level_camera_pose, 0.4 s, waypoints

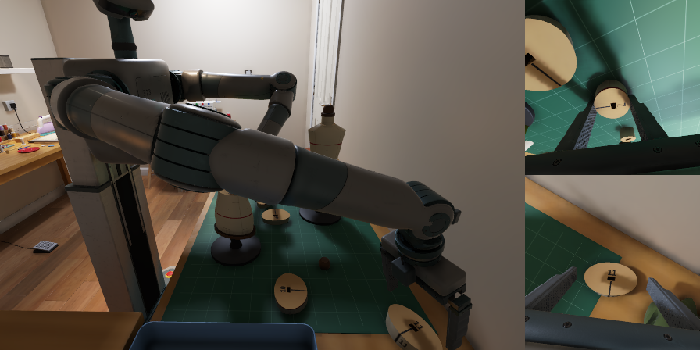R 305 456 365, 27 96 9, 34 0 -94, 128. L 0 508 929, 17 84 52, -95 0 31, 58. Base. Camera 528, -1 40 92, 100 2 0
R576614341527596509534500406128 L500627482517584552405500531058 B500500500

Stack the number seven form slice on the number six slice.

L500624482517584552405500531048
